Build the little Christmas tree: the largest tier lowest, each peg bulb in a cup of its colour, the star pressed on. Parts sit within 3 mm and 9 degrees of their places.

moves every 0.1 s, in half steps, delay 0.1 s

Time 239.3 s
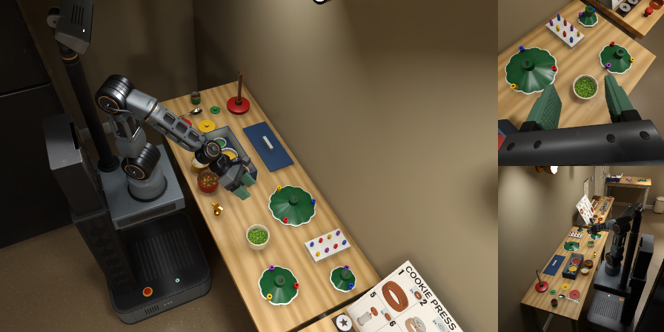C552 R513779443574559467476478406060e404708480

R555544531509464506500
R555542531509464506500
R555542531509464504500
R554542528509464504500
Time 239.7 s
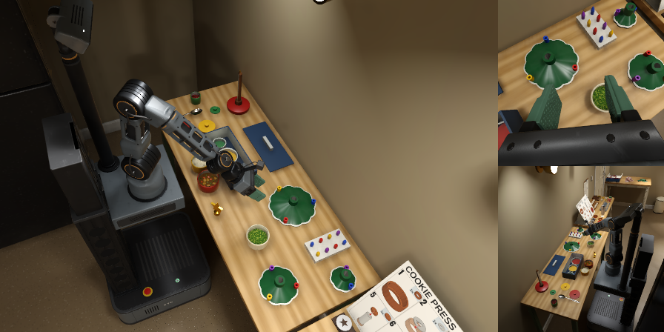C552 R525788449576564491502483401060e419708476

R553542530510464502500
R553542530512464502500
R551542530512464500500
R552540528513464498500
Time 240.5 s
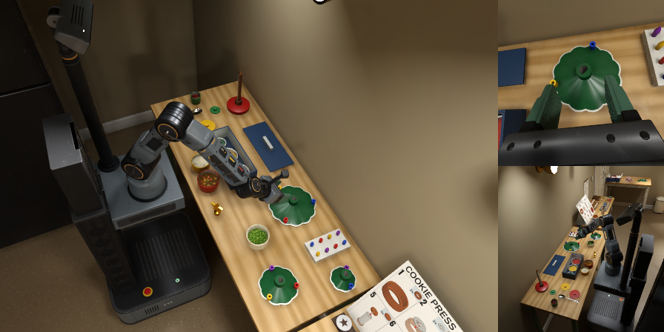C552 R547806461569561539550498414060e450719464

R546536527512466492500
R544536525512466492500
R542534524510468490500
R538532523510470490500
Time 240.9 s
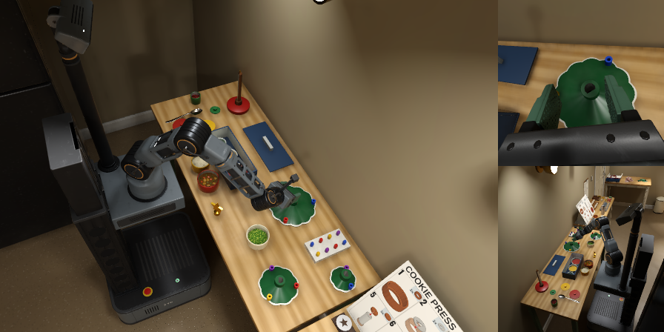C552 R556813467559554560570501429060e464731459

R531528520508474491500
R522522514505480493500
R513512508503488494500
hold
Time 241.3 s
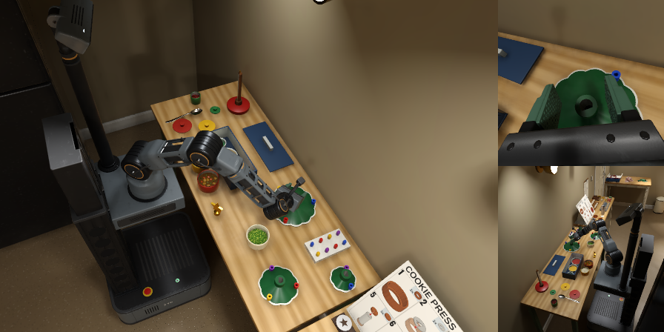C552 R562819471551548572581500442060e473742457

R500500500
hold
R500502498
R500512500
R500526502
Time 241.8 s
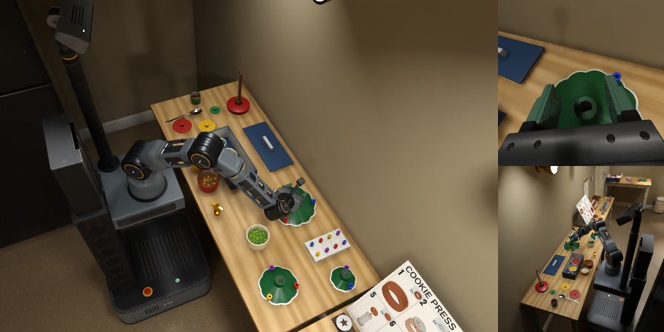C552 R563819471551547572582500443060e474744457

R502536502
R502540502
R500536502
R498532502
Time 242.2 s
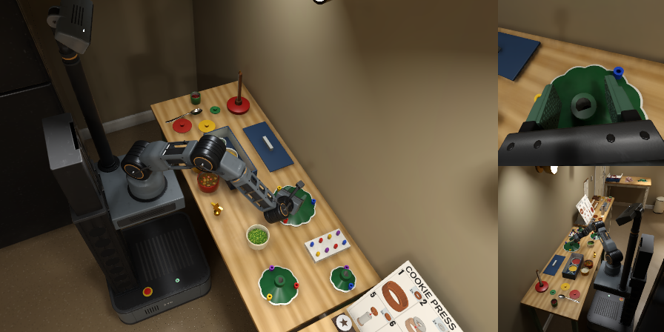C552 R563826471551547572582500443060e477747456

R500518500
hold
hold
R498498500500500500467
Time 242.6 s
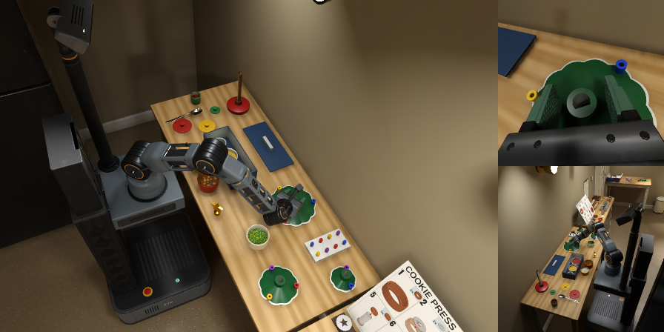C552 R563830471551547572582500443060e478750456

hold
hold
hold
hold
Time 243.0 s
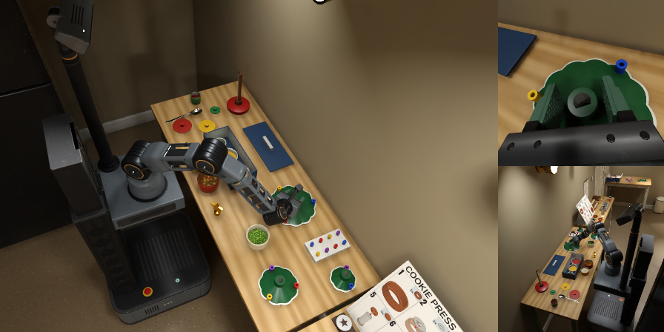C552 R562830471551547572582500443049e478750456

hold
hold
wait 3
R500486502500502500500
R500470508500504502500
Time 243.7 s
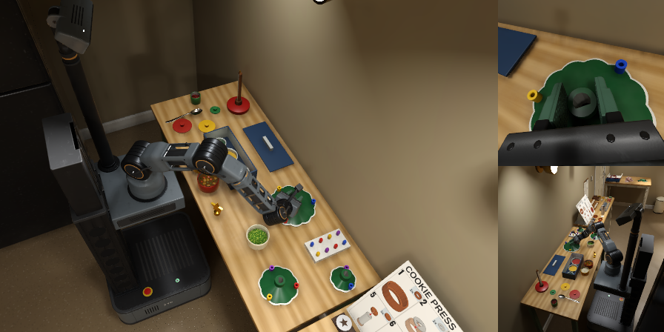C552 R562830471551547572582500443037e478750456

R498452522497506504500
R493442535493510505500
R486436552490514508500
R480436563490518510500
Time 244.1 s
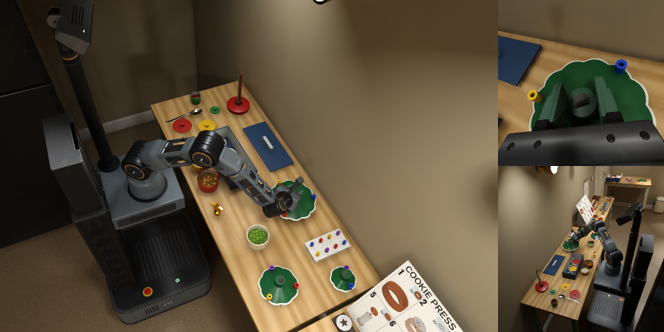C552 R562822475553550568579500439037e474742460

R476438575488522508500
R473438580487522506500
R470440582487522504500
R471442580489522502500
